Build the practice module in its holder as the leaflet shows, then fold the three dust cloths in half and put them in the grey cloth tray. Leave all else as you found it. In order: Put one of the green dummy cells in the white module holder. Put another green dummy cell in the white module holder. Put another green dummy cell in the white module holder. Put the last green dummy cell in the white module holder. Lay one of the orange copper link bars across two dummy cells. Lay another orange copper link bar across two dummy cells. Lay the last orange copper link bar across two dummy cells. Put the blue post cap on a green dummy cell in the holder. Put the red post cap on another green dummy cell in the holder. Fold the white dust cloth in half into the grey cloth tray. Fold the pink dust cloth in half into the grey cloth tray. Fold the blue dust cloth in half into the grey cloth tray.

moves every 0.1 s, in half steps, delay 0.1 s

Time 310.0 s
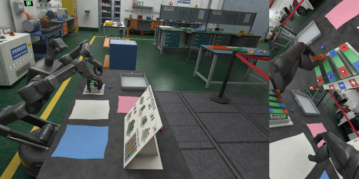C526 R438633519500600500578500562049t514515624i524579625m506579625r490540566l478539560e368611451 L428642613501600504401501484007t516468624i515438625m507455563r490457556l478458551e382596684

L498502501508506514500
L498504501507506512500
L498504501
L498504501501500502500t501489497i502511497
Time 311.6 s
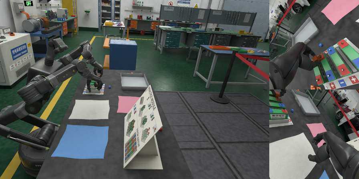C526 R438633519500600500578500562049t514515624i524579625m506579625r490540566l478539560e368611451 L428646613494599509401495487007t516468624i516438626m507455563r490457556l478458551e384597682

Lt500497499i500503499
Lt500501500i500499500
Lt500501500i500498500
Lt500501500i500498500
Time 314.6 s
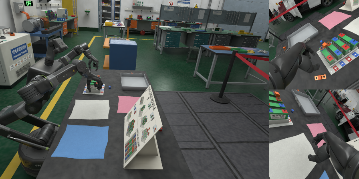C526 R438633519500600500578500562049t514515624i524579625m506579625r490540566l478539560e368611451 L412639633497597475400499508024t515480624i516427626m507457574r490460566l478461559e353617711

L446522561481522502500
L451532555482522503500i499499500
L465552537
L477568520496508501500
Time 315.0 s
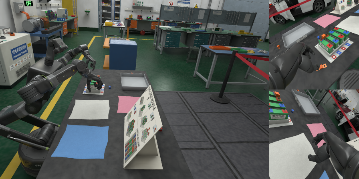C526 R438633519500600500578500562049t514515624i524579625m506579625r490540566l478539560e368611451 L402644644492593464403500522025t515480624i515426626m507457574r490460566l478461559e332631716

L490574503
L495566496500500500500
L498550494
L498536497
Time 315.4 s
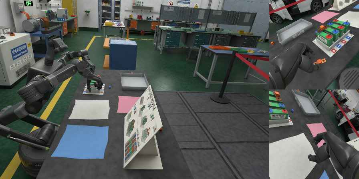C526 R438633519500600500578500562049t514515624i524579625m506579625r490540566l478539560e368611451 L400657645491593464403500524025t515481624i515426626m507457574r490460566l478461559e323636716

L499518498
hold
hold
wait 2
L499498498
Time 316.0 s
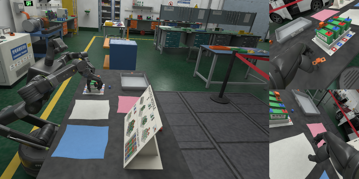C526 R438633519500600500578500562049t514515624i524579625m506579625r490540566l478539560e368611451 L400661645491593464403500524025t515481624i515426626m507457574r490460566l478461559e321637716

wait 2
L499502498
L498506497
L498510494i500501500
L498510494
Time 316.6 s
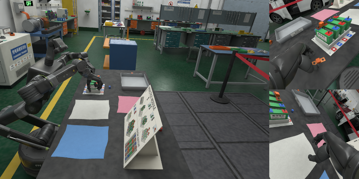C526 R438633519500600500578500562049t514515624i524579625m506579625r490540566l478539560e368611451 L400662644491593464403500524025t515481624i515426626m507457574r490460566l478461559e321637716

L499510496
L499508496
L499510496
L499510496t500499501
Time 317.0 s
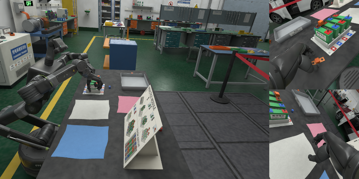C526 R438633519500600500578500562049t514515624i524579625m506579625r490540566l478539560e368611451 L400664643491593464403500524024t515481624i515426626m507457574r490460566l478461559e321637716

L499510496
L499510496499500498500t500499500
L498510497
L498512497i500501500
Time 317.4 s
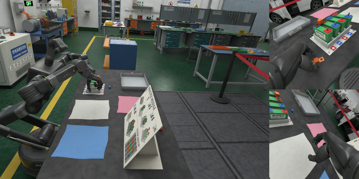C526 R438633519500600500578500562049t514515624i524579625m506579625r490540566l478539560e368611451 L400666642491593463403500524023t515480625i515426626m507457574r490460566l478461559e321637716

L498510497
L499510498
L499510498i500502500
L499510498t500499500i500501500
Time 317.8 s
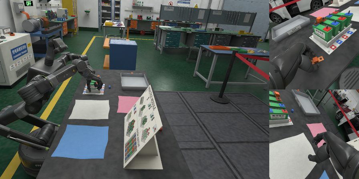C526 R438633519500600500578500562049t514515624i524579625m506579625r490540566l478539560e368611451 L400669642491593463403500524023t515479624i515427626m507457574r490460566l478461559e321637716

L499510498
hold
hold
hold
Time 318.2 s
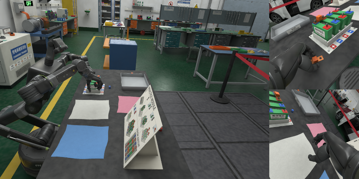C526 R438633519500600500578500562049t514515624i524579625m506579625r490540566l478539560e368611451 L400670642491593463403500524022t515479624i515428626m507457574r490460566l478461559e321637715

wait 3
Lt499500500
hold
Lt499498500i500503500
L499496498t500497500i501504500
L499494498t500493499i501508499m500500497r500500498l501500498
Lt501492498i501508498r500500497
L498496501t500492498i500508498m500500497r500500497l501499497
Lt499502501i499499501m499500502r500500502l500500502
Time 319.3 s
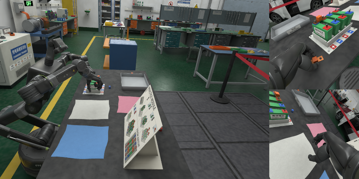C526 R438633519500600500578500562049t514515624i524579625m506579625r490540566l478539560e368611451 L400670642491593463403500524012t516473623i516435625m507457572r490460564l479461558e321637716

Lt499506502
Lt500500501i500501500r500500502
Lt501492498i501508498m500500498r500499498l500500498
Lt500497500i500502500m500500501r500500501l501500500
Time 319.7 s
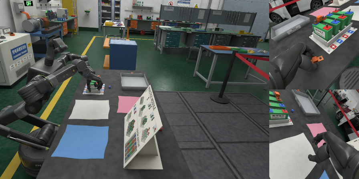C526 R438633519500600500578500562049t514515624i524579625m506579625r490540566l478539560e368611451 L400670642491593463403500524014t515475624i515435625m506457574r490460566l479461559e321637715

Lt500499501r500500501l500500501
Lt500498500i500501500m500500501r500500501l500500501
Lt501491498i501507498m500500498r500500498l500500498
Lt501487497i502511497m500500497r500500497
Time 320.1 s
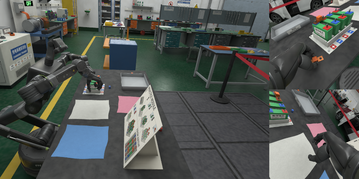C526 R438633519500600500578500562049t514515624i524579625m506579625r490540566l478539560e368611451 L400670642491593463403500524009t515471625i516437625m506457574r490460566l479461560e321637715

Li501511497m500500497r500500497l501499497
Lt500490497m500500497r500500497
Lm500500497r500500497l501499498
Lm500500497r500500497l500500498
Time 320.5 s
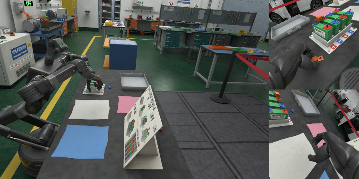C526 R438633519500600500578500562049t514515624i524579625m506579625r490540566l478539560e368611451 L400670642491593463403500524006t515469624i515438625m506457570r490460562l479460556e321637715

Lt501490497m500500497r500500497l500500498
hold
Lm500500497r500499497l500499498
hold
L497488500
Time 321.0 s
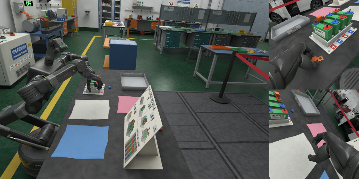C526 R438633519500600500578500562049t514515624i524579625m506579625r490540566l478539560e368611451 L400670642491593463403500524006t515469624i515439625m506457566r490460559l479460553e321637715

L497472500m500499498r499499499l500499498
L499450498
L499430498
L499418498m500499499r500499499
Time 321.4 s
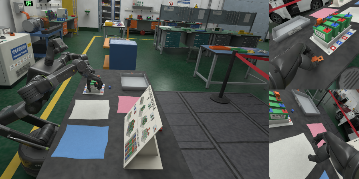C526 R438633519500600500578500562049t514515624i524579625m506579625r490540566l478539560e368611451 L400666642491593463403500524007t515469624i515439625m506456564r490458557l478458551e322637716

L499412498
L499412498
L499414496
L502422483500498500500
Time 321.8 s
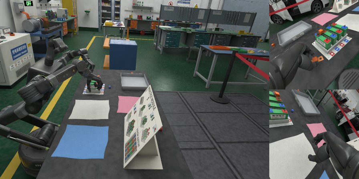C526 R438633519500600500578500562049t514515624i524579625m506579625r490540566l478539560e368611451 L400650642491593463403500524007t515469624i515439625m506455563r490458556l478458551e327634716

L509432463500492500500
L515450441500488500500
L520472427500482500500e579448485
L519490420500480500500
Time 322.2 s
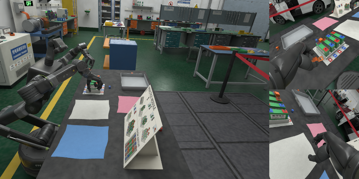C526 R438633519500600500578500562049t514515624i524579625m506579625r490540566l478539560e368611451 L402637636493593463402500519007t515469624i515439625m506455563r490457556l478458551e339628715

L519496417500480500500
L519498417500482500500
L521500419500480500500
L521500419499478498500
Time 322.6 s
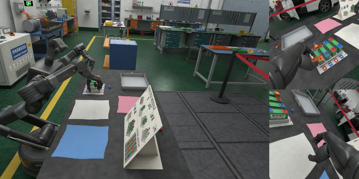C526 R438633519500600500578500562049t514515624i524579625m506579625r490540566l478539560e368611451 L406636620497593463400500507007t515469624i515439625m506455563r490457556l478458551e355617710

L519500420499474498500e586436434
L517506427499478498500e573440431
L514514436500486500500
L510524457
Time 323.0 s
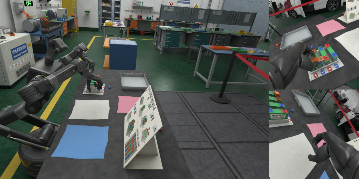C526 R438633519500600500578500562049t514515624i524579625m506579625r490540566l478539560e368611451 L411637605503593463400500492007t515469624i515439625m506455563r490457556l478458551e371605699

L505528481
L500522497
L497510502
hold
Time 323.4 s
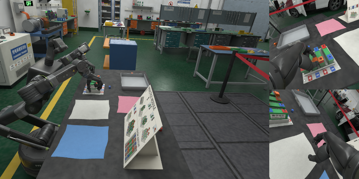C526 R438633519500600500578500562049t514515624i524579625m506579625r490540566l478539560e368611451 L412642599504593463401500490007t515469624i515439625m506455563r490457556l478458551e377604694

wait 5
L497498502
hold
hold
L498498501
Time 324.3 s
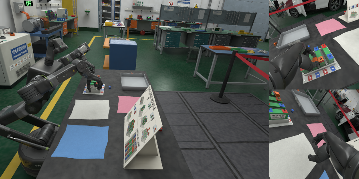C526 R438633519500600500578500562049t514515624i524579625m506579625r490540566l478539560e368611451 L412642600504593463401500490007t515469624i515439625m506455563r490457556l478458551e377604694

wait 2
L500498500504498499500
L499498498512498499500
L500500497516498498500
L498500497514498499500
L499502498509498498500
